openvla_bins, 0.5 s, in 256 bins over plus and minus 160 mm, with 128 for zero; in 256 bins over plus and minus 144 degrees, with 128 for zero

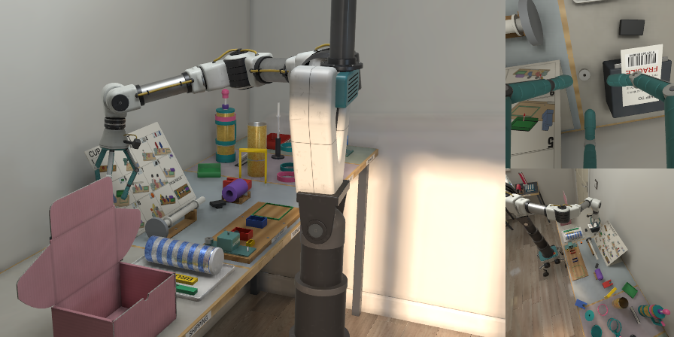R -406 82 2140, -7 97 22, -87 5 -49, 50, tips 0 -31 200, 28 15 199, -27 16 200. Base. Camera 869, 0 -96 -30

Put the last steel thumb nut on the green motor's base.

124 142 133 128 126 128 72 128 128 128 128 128 128 128 128 128 128 128 128
